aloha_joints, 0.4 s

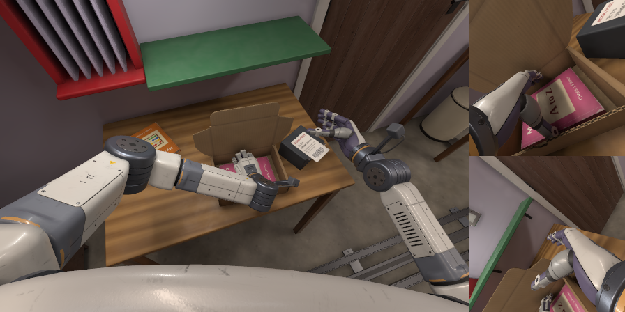R joints -3 35 -10 108 50 -22 81, 568 -211 242, 48 87 -12, 84 -49 -24, 96, tips 15 -12 123, 21 106 124, 4 106 125, -13 107 122, -28 104 102. L joints 55 5 -110 82 8 -87 119, 501 -28 28, 22 6 -97, -94 -26 -22, 96, tips 16 27 115, 21 -121 115, 4 -120 117, -12 -119 114, -28 -109 99. Torso joints 774. Base. Head 3 57. Camera 120 4 732, 54 3 -84, 6 -100 0
[0.966, 0.086, -1.924, 1.433, 0.146, -1.511, 2.072, 1.00, 0.016, 0.027, 0.115, 0.021, -0.121, 0.115, 0.004, -0.120, 0.117, -0.012, -0.119, 0.114, -0.028, -0.109, 0.099, -0.044, 0.618, -0.172, 1.892, 0.870, -0.381, 1.422, 1.00, 0.015, -0.012, 0.123, 0.021, 0.106, 0.124, 0.004, 0.106, 0.125, -0.013, 0.107, 0.122, -0.028, 0.104, 0.102, 0.774, 0.000, 0.000, 0.000, 0.055, 0.993]

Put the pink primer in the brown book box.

[1.021, 0.120, -1.878, 1.560, 0.184, -1.595, 2.029, 1.00, 0.014, 0.029, 0.113, 0.021, -0.121, 0.115, 0.004, -0.122, 0.116, -0.012, -0.119, 0.114, -0.029, -0.114, 0.095, -0.045, 0.618, -0.171, 1.893, 0.870, -0.381, 1.422, 1.00, 0.015, -0.012, 0.123, 0.021, 0.106, 0.124, 0.004, 0.106, 0.125, -0.013, 0.107, 0.122, -0.028, 0.104, 0.102, 0.774, 0.000, 0.000, 0.000, 0.055, 0.993]
